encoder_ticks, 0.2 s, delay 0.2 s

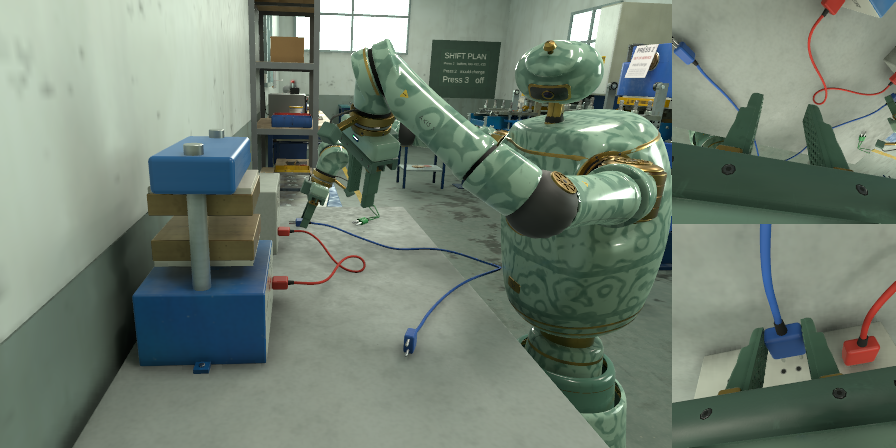R joints 114 46 -109 87 -118 73 -156, 658 -292 55, 38 0 -93, 1 100 1, 33. L joints 105 38 -53 77 154 -143 -57, 582 225 262, 4 -36 -93, 37 -86 35, 40. Torso joints 213. Base. Camera 705 1002 441, -10 -95 -29, -99 10 3
3343,2575,811,3038,704,2877,276,33,3238,2483,1442,2926,3803,417,1395,40,213,0,0,2048

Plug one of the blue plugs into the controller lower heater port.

3329,2523,815,2939,727,2883,241,23,3238,2483,1442,2926,3804,417,1395,40,213,0,0,2048
